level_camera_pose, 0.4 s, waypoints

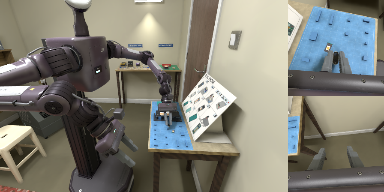R -44 368 331, 64 76 -6, -10 0 -99, 50. L 141 497 680, 4 77 -64, -100 0 -6, 14. Base. Camera 535, -1 42 91, 100 2 0
R489592333564576494490500401050 L535624420504577436400500494014 B500500500

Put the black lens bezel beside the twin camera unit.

L541620431533577445414500449012
